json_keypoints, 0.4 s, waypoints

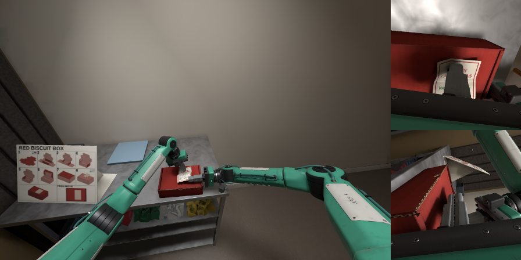R 592 -33 962, 1 100 -6, 0 6 100, 0. L 676 0 947, -1 -34 -94, -4 -94 34, 0. Base. Camera 143 -11 1541, 85 -9 -52, -11 -99 0
{"right": {"points": [590.8, -153.2, 968.6, 592.4, -34.0, 951.6, 592.4, -32.8, 971.7]}, "left": {"points": [676.8, 41.5, 1060.0, 675.8, -8.9, 950.6, 676.5, 9.8, 943.8]}, "base": [0.0, 0.0, 0.000]}

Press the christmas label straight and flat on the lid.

{"right": {"points": [592.2, -153.3, 968.5, 593.6, -34.1, 951.4, 593.5, -32.9, 971.6]}, "left": {"points": [677.6, 40.5, 1050.7, 675.8, -9.3, 941.1, 676.4, 9.5, 934.3]}}
